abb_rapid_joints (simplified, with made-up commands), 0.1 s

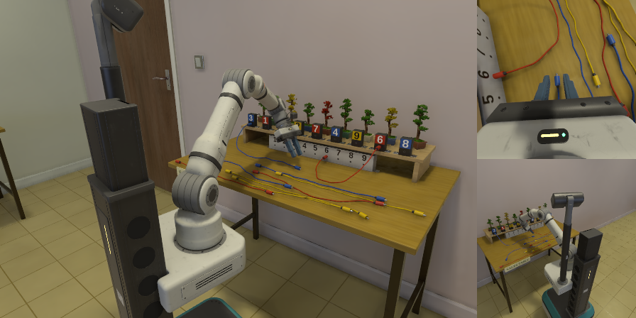R joints -23 42 78 -32 79 127, 638 120 72, -3 -58 -82, -100 4 0, 26. Torso joints 310. Base. Camera -370 -766 568, 57 74 -36, 78 -63 -4
MoveAbsJ [-23.1,42.0,78.1,-32.1,79.0,127.2], v10, fine, tool0;
g_MoveTo 26.3;
Set_torso [310.3];
Set_base [0.0,0.0,0.0];

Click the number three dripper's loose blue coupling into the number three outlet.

MoveAbsJ [-23.1,42.1,78.2,-32.1,78.8,127.3], v10, fine, tool0;
Set_base [0.1,0.0,0.0];
